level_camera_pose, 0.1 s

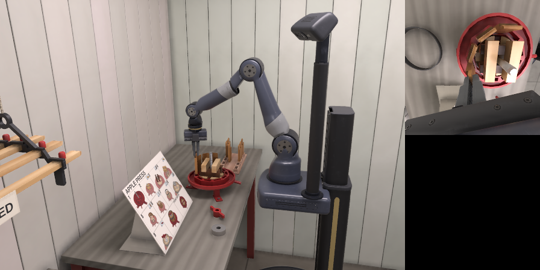R -53 613 1612, 0 100 0, 100 0 4, 5. Base. Camera 817, -1 31 95, 100 3 0
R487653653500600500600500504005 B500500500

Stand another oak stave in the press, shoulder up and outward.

R487655653500600500600500504000
